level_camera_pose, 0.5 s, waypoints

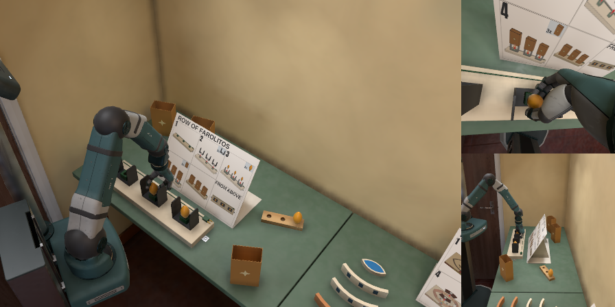R -272 1359 1169, -58 80 -17, 77 60 23, 34, tips 17 24 124, 25 72 126, 7 73 125. Base. Camera 1451, 2 70 71, 100 -2 0
R432840542442580483577560523034t500500500i500500500m500500500 B500500500

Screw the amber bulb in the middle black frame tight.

R431840542484580442521560577038t499498500i500502500m500501500
